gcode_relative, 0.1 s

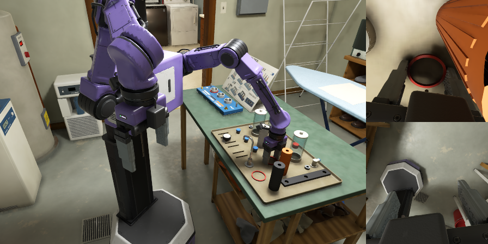R 419 -383 416, 0 0 -100, 0 -100 0, 94. L 551 260 18, 0 0 -100, -45 -89 0, 59. Base. Camera 723 -674 736, -50 70 -51, 82 58 -1

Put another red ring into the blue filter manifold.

T2 G91 G1 X0.0 Y0.0 Z0.0 A0.0 B0.0 C0.0 S48.6
